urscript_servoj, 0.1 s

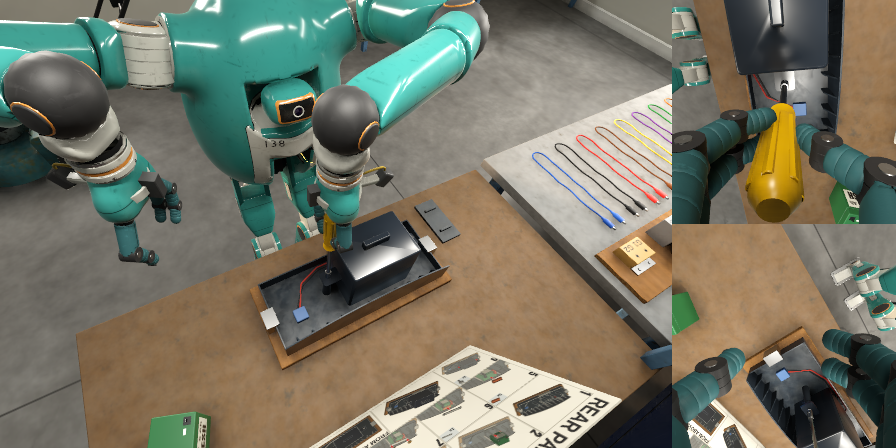R joints 113 91 -83 115 115 -95 -101, 367 -306 308, 0 0 -100, -86 51 0, 55, tips 0 -37 146, 12 35 147, -12 35 147. L joints 115 25 -79 71 -71 92 62, 457 -63 271, -1 0 -100, 99 -14 -1, 13, tips 0 15 144, 12 -13 145, -12 -17 146. Torso joints 485. Base. Camera 706 -221 742, -47 30 -83, 47 88 6
servoj([1.9689, 1.5879, -1.4563, 2.0101, 2.0120, -1.6606, -1.7701]) # right
rq_move(144) # right
set_thumb([0.000, -0.037, 0.146]) # right
set_index([0.012, 0.035, 0.147]) # right
set_middle([-0.012, 0.035, 0.147]) # right
servoj([2.0035, 0.4355, -1.3744, 1.2355, -1.2327, 1.6138, 1.0816]) # left
rq_move(229) # left
set_thumb([0.000, 0.015, 0.144]) # left
set_index([0.012, -0.013, 0.145]) # left
set_middle([-0.012, -0.017, 0.146]) # left
set_torso([0.485])
set_base([0.000, 0.000, 0.0000])

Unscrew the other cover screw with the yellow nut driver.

rq_move(143) # right
servoj([2.0278, 0.4471, -1.4146, 1.2456, -1.1954, 1.5822, 1.5548]) # left
rq_move(255) # left
set_thumb([0.000, -0.010, 0.131]) # left
set_index([0.012, 0.006, 0.136]) # left
set_middle([-0.012, 0.007, 0.135]) # left
set_base([0.000, 0.000, 0.0001])
